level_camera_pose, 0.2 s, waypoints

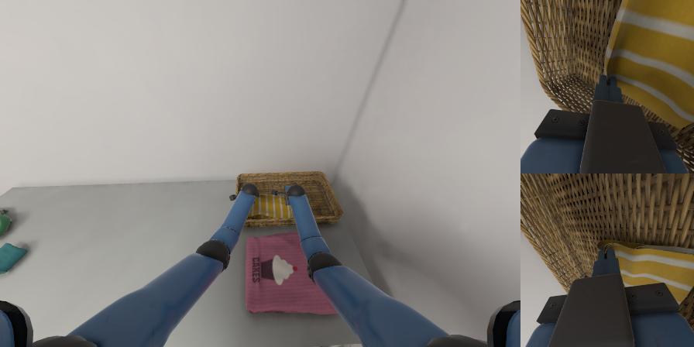R 151 755 637, -3 81 58, 4 58 -81, 3. L -56 755 647, -3 81 59, 4 59 -81, 5. Base. Head 0 42. Camera 1600, 0 67 74, 100 0 0
R538689409497581558504558419003 L486689412497581559504559419005 B500500500 E500500

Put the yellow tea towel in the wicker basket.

R538688410497581558504558419022 L486688412497581559504559419023 E500501
